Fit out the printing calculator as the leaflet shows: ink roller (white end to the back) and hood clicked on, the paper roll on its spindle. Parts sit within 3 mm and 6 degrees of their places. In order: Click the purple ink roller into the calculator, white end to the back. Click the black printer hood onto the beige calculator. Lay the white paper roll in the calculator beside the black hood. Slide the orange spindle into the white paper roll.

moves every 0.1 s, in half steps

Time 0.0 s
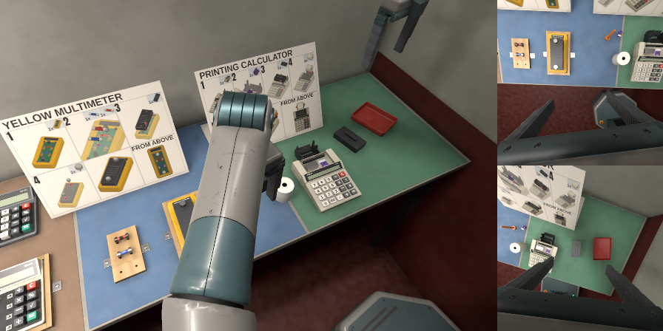C553 R593617434500600500581500558128e674562408 L499637322500600500581500558128e496580237

R504498499 L503498500
B502503500
B506510501
L502498499 B512520501
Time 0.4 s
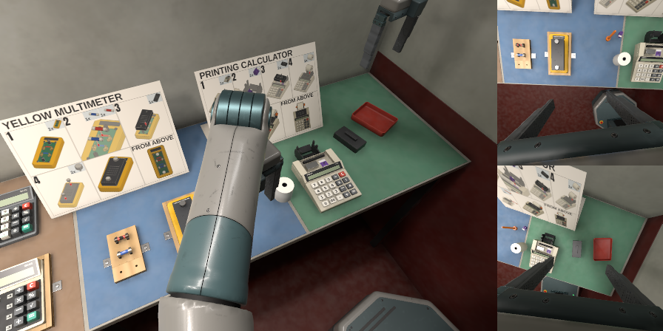C553 R592617434500600500581500558128e672562407 L498636322500600500581500558128e495580237

B517529502
B523538502
B527546503
B531553503
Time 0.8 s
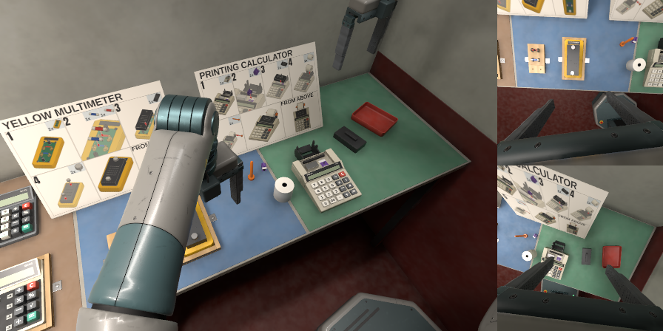C553 R570617432500600500581500559128e653563406 L476637319500600500581500559128e477580235

R499498496 B533557504
B535559504
L500498497 B535559504
B535558503
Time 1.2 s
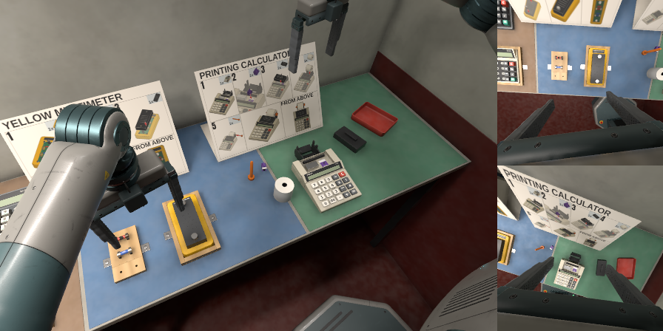C553 R539617428500600500580500560128e624562403 L447637314500600500580500560128e450580230

B533556503
B530551503
B526545503
B522537503
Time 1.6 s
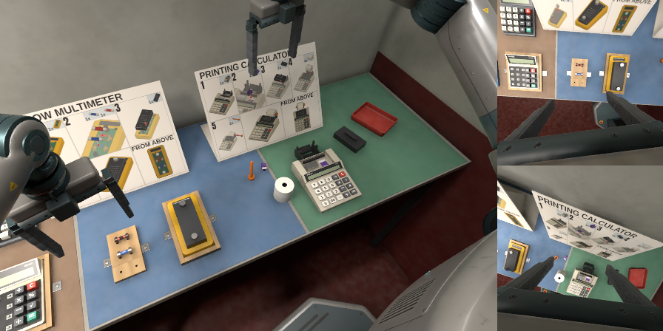C553 R514617424501600500580500560128e598562401 L422637310500600500580499560128e425580226

B517528502
B511518501
B505508501
hold
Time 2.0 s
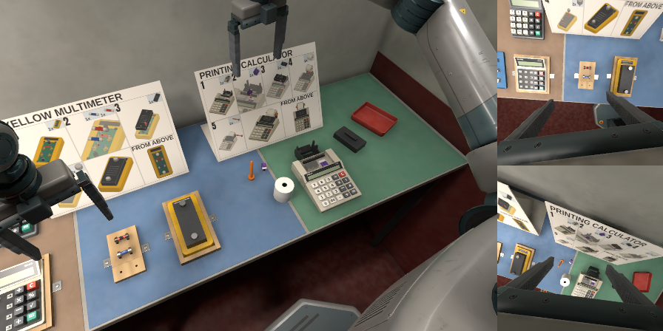C553 R506617424501600500580500561128e588562400 L415637309500600500580500561128e415580224

hold
hold
hold
hold
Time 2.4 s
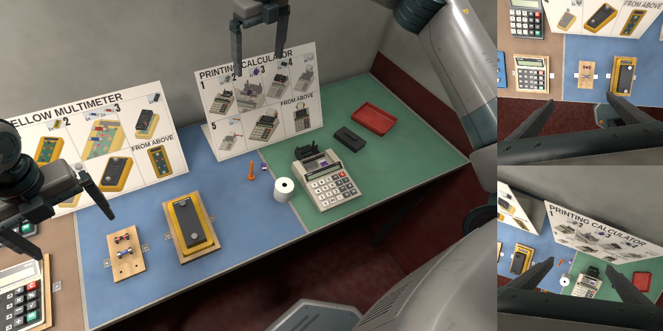C553 R506617424500600500580500561128e587562400 L415637309500600500580500560128e416580224

hold
hold
hold
hold
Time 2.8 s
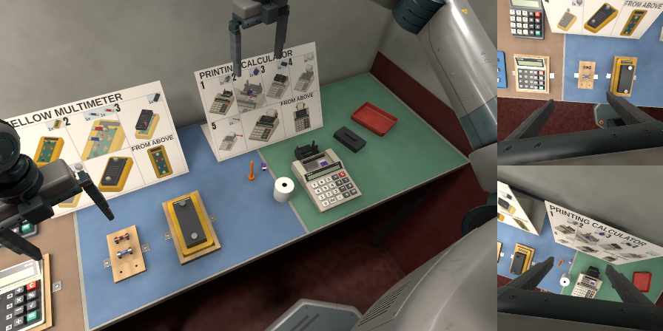C553 R506617423500600500580500561128e587562400 L415637308500600500580500561128e416580224

hold
hold
R504514492500504500500
R509532484500508500500
R512562472500514500500
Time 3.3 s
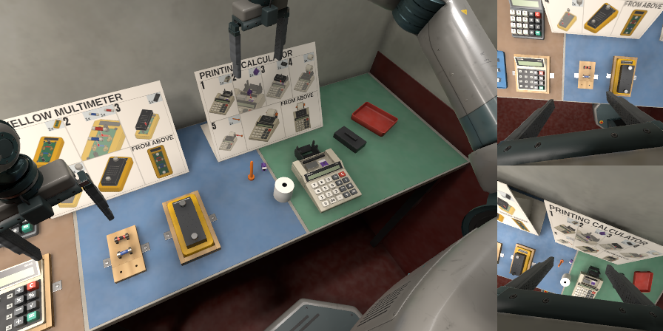C553 R506619423500600500581500559128e588563400 L415637309500600500580500561128e416580224

R515586462500520500492
R517610454500524500500
R518622449498526501472
R518630446498528501500e522554521
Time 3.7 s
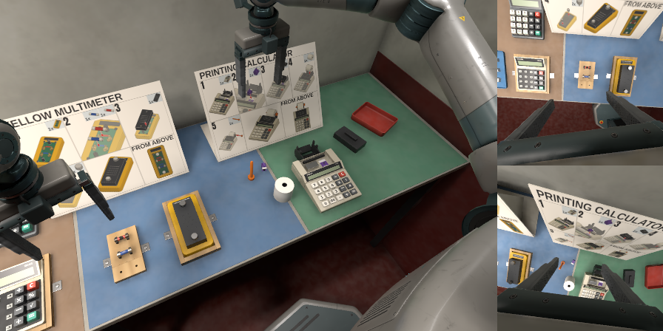C553 R508634416501600500587499549100e593569404 L415637309500600500580500561128e416580224

R519632443498530501479e517552517
R517632441500530500500
R517632441500530500483
R517634441498530501500
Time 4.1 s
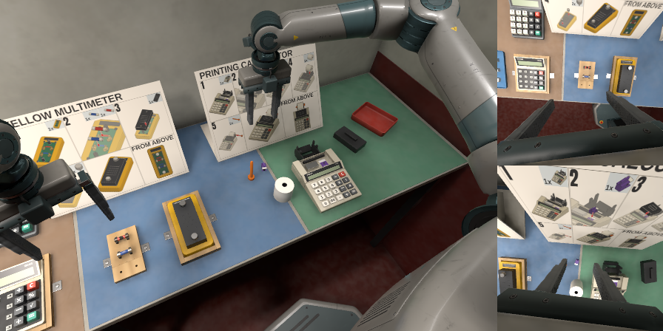C553 R510653409501600500593499536065e595577406 L415637309500600500580500561128e416580224

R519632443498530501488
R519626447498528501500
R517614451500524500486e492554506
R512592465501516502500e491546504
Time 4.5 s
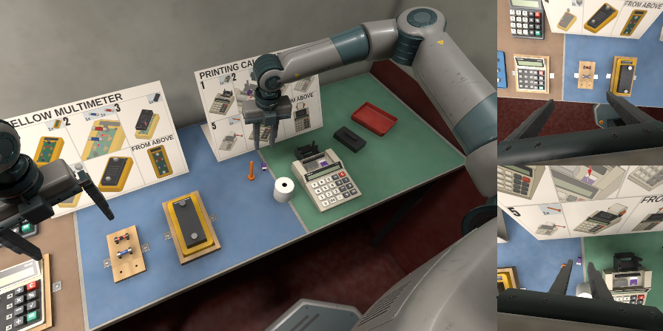C553 R513676399501600500598499519036e595587408 L415637309500600500580500561128e416580224

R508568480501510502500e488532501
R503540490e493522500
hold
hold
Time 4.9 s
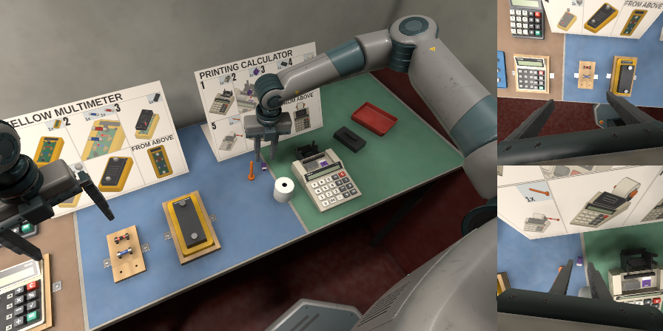C553 R513685397500600501599500515036e594591408 L415637308500600500580500561128e416581224

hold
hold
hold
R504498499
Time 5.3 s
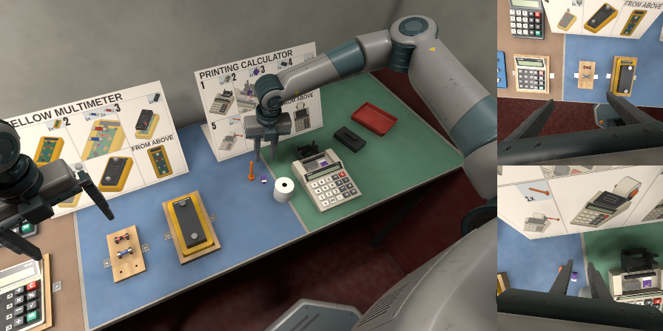C553 R513685397500600501599500515036e594591408 L415637309500600500580500561128e416581224

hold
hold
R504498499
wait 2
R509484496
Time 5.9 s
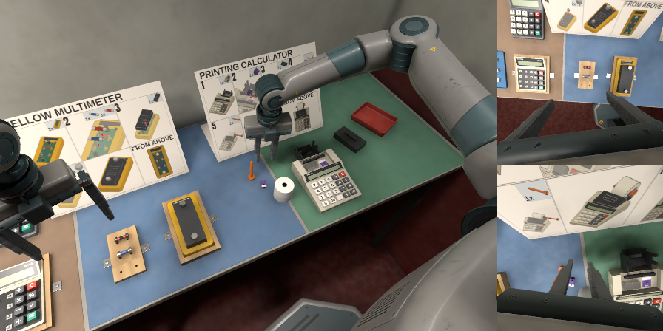C553 R514685397500600500599500515036e594591408 L415637309500600500580500561128e416581224

R516466491
R526438484
R533418474498502501500
R529410448
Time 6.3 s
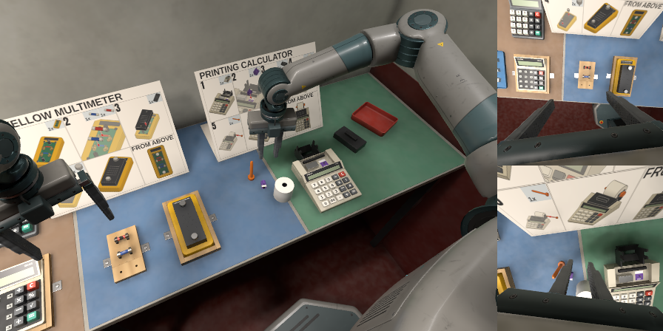C553 R517678395500600500599500515036e598587408 L415637309500600500580500560128e416581224

R520418420
R500442392
R484468377e439466482
R473494367e416480478
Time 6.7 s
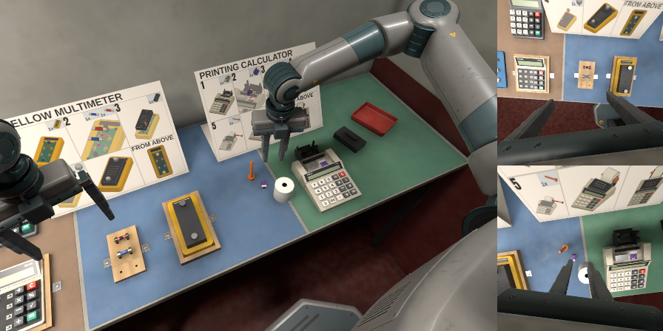C553 R518667380499600500599501514036e597580407 L415637309500600500580500561128e416581224

R468512378499500498500
R476540438
R486564508497502500500
R495574562
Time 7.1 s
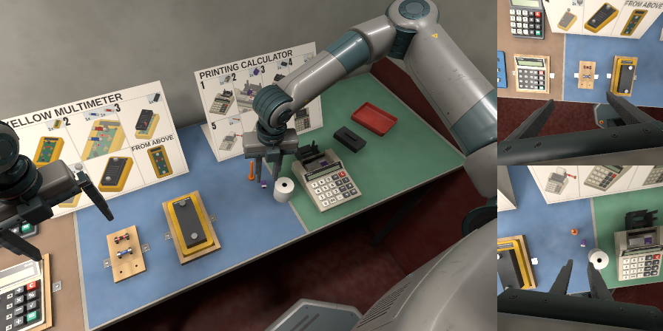C553 R513672368500600500599500514036e586581405 L415637308500600500580500561128e416580224

R503574581
R503562564
R502550538
R502534513
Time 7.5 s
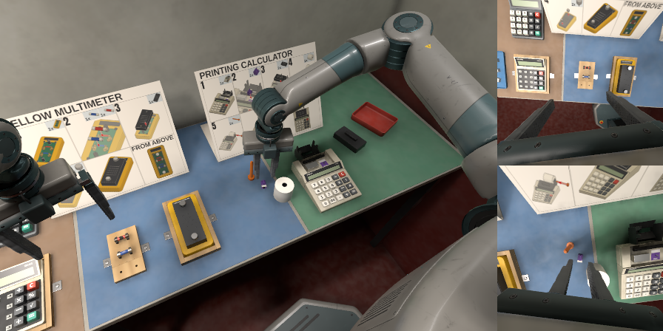C553 R513683378500600499599500513036e589589407 L415637309500600500580500560128e416580224

hold
hold
hold
hold
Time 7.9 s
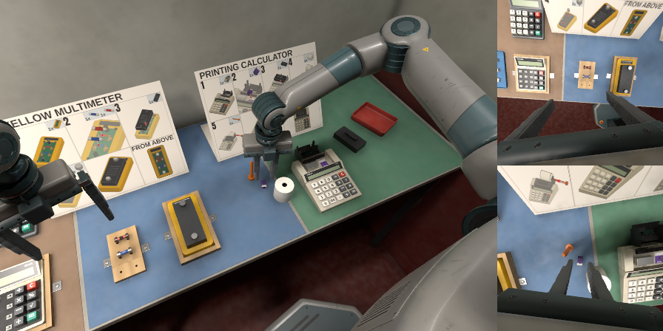C553 R513685379500600499599500513036e589591407 L415637309500600500580500561128e416580224

R503498500
R503504500
R503516500503502500500
R503528500
R503538500
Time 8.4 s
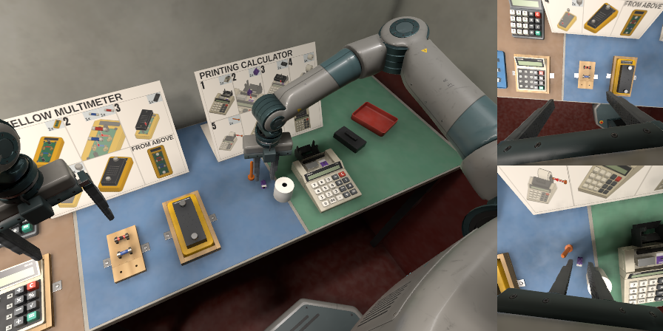C553 R513687379500600500599500513036e588592407 L415637309500600500580500561128e416580224

R503542500
R503540500e489522498
R503534500501500502490
R503524500
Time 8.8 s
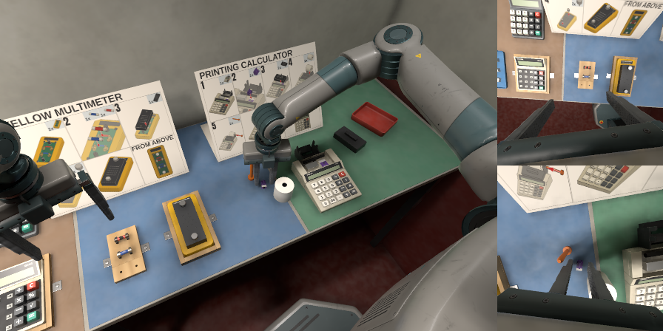C553 R513694379500600500599500512036e587595407 L415637309500600500580500561128e416580224

R502516499
R502510499
hold
hold
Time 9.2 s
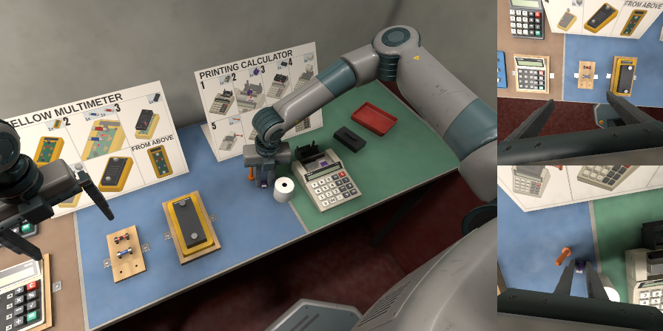C553 R513696379500600501599500512026e587596407 L415637309500600500580500561128e416580224

hold
R504500499500500500474
hold
hold
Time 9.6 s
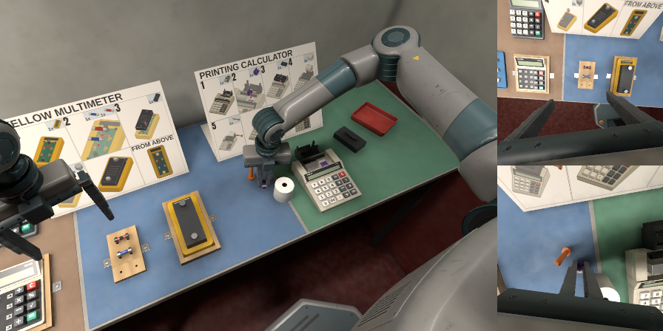C553 R513696379500600501599500512014e587597407 L415637309500600500580500561128e416580224

hold
R502498499
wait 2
R502482499
R503460500
R510428503500508500500
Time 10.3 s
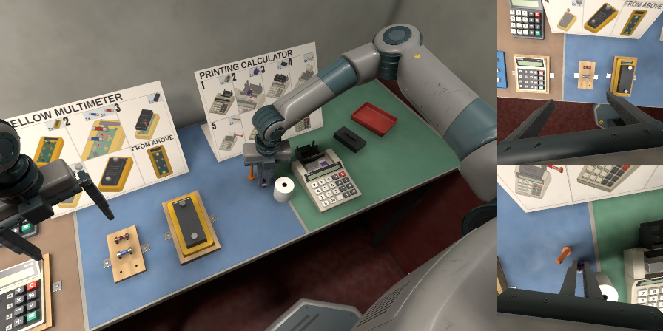C553 R513693379500600501599500512014e587595407 L415637309500600500580500561128e416580224

R517400507500518500500
R531380513498536501500
R543368519498550501500e561422504
R552364522497560500500e569418501
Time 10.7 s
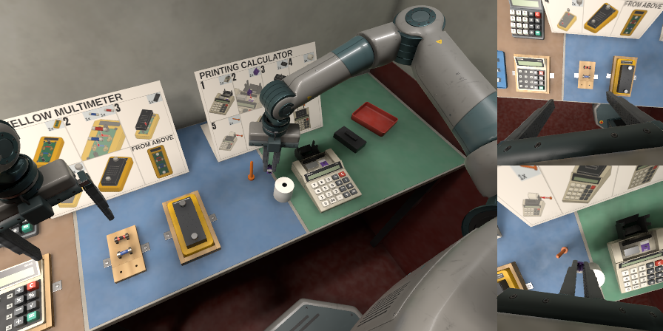C553 R516678381499600501600501497014e594586408 L415637309500600500580500561128e416580224

R556362524499564498500e571416497
R559364525499570498500e573420493
R560368524499576498500e571428489
R560384519499582498500e570434488
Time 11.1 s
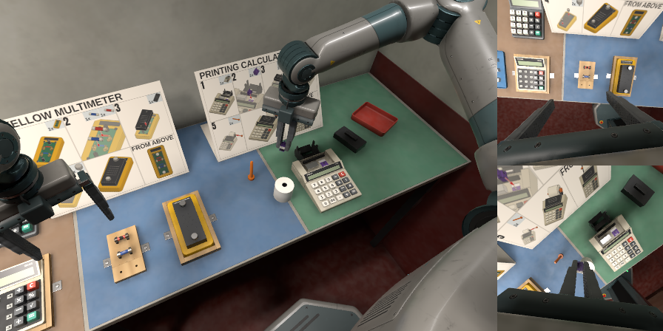C553 R526654385499600500590501455014e606572407 L415637309500600500580500561128e416580224

R559402515499586498500e564444487
R556426510500588500500e557454487
R552448505500590500500e552464488
R550470499500590500500e544474489
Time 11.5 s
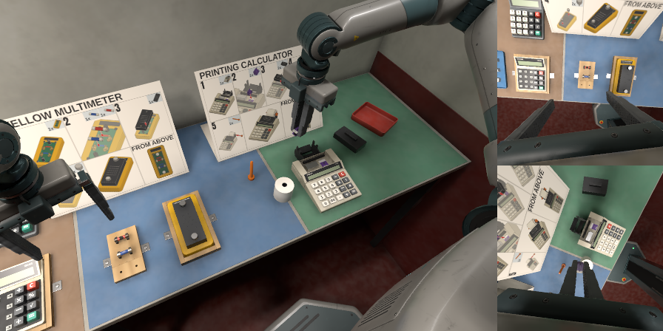C553 R535642387499600500558501419014e617564405 L415637309500600500580500561128e416580224

R547488497499590498500e539480492
R544500493499590498500e534484493
R543510492499590498500
R543522495500590500500
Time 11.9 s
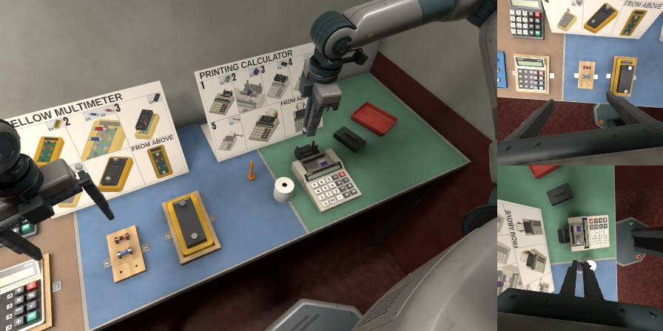C553 R541642386500600500519500402014e623561403 L415637309500600500580500561128e416580224

R546534499500590500500
R549548507500590500500
R551564513500590500500e538524505
R554580521500590500500e539534507
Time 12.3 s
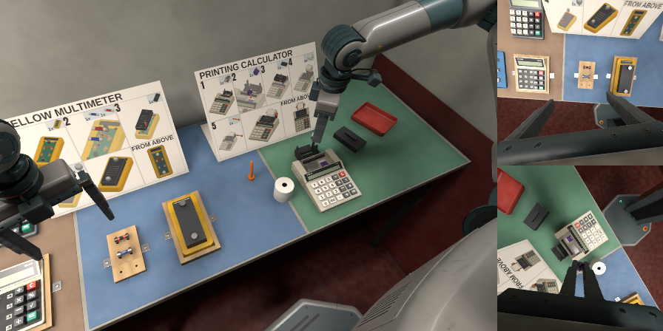C553 R549650387500600500464500407014e629563403 L415637309500600500580500561128e416580224

R555594530500590500500e540542508
R559608535500590500500e541554510
R559616539500588500500e542564512
R556616539500582500500e544586513
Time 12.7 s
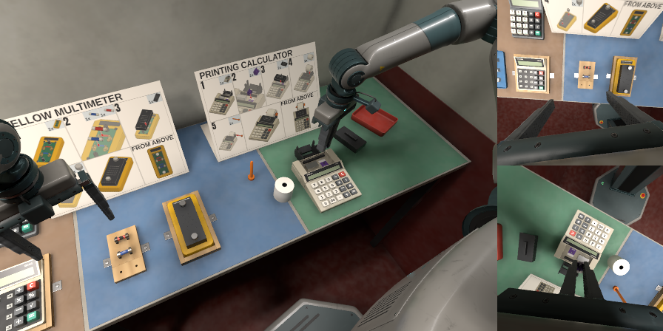C553 R557667393500600499424500435014e636570405 L415637309500600500580500561128e416580224

R550608533500570500500e535586512
R536590524502550499500
R521568512
R510540503
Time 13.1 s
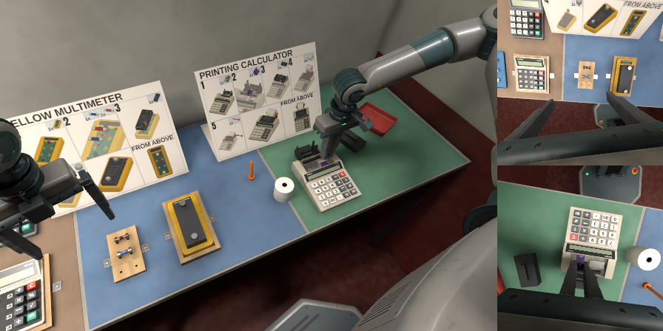C553 R563682397501600499410500457014e641582407 L416636309500600500580500561128e416580224

hold
R502506499
hold
hold
hold
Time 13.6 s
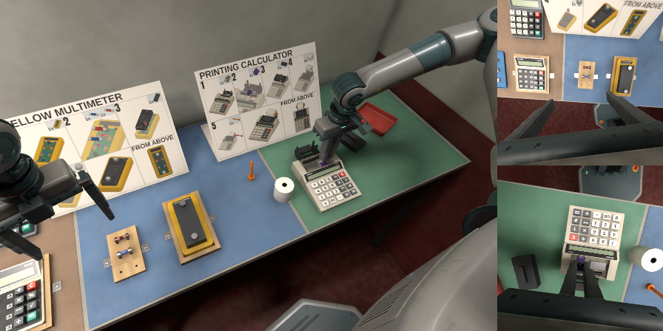C553 R563683397501600500409500458014e641583407 L415637309500600500580500561128e416580224

R502500499
R500504497
R500508497501502502500
R500512497
R500514497
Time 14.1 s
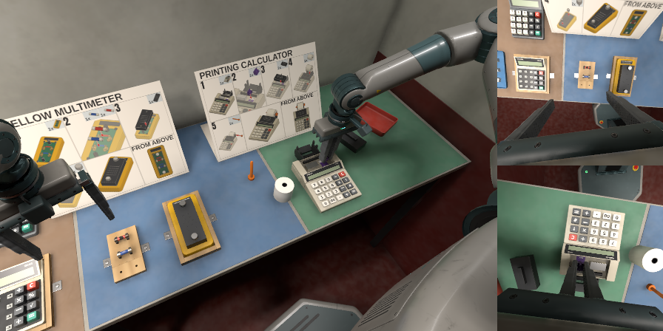C553 R563685397500600500409500458014e641584407 L415637309500600500580500561128e416580224

R502514499
R502514499
R502512499
R502512499
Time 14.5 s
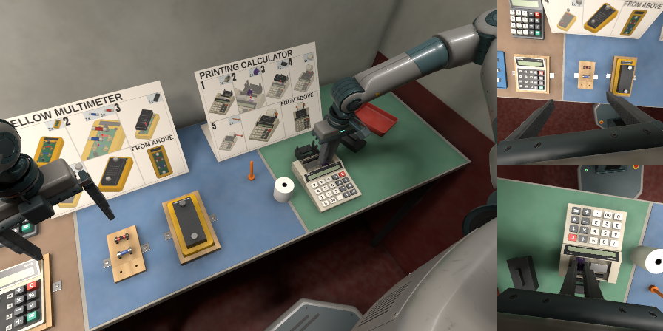C553 R563687397500600500409500459014e640585407 L415637309500600500580500561128e416580224

R502512499
R500514500
R500516500
R500518500
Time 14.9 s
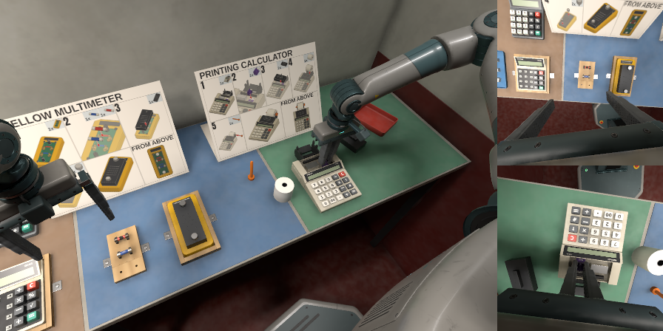C553 R563688397500600500409500459014e640586407 L415637308500600500580500560128e416580224

R500520500
R500518500
hold
hold
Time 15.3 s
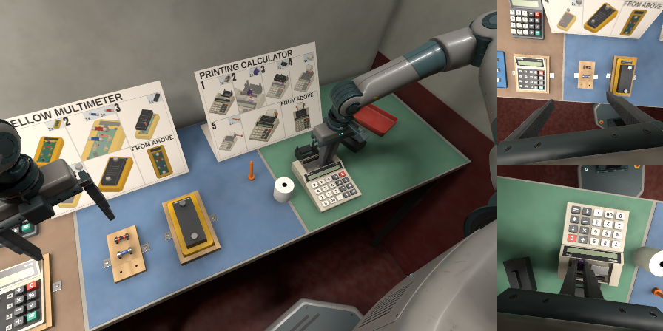C553 R563689397500600500409500459014e639587408 L416637308500600500580500560128e416580224

hold
R502506499
R502500499
R502496499
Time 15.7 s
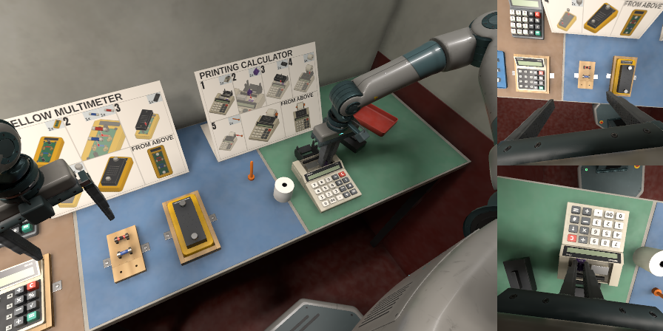C553 R563689397500600500409500459014e639587408 L415637309500600500580500561128e416580224

R500494500
hold
R500494500
hold
hold
R502498499
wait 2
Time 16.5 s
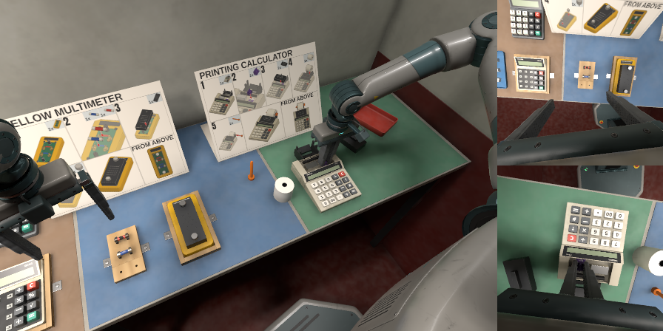C553 R563689397500600500409500459014e640587408 L415636309500600500580500561128e416580224

hold
hold
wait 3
R502498499500500500510
hold
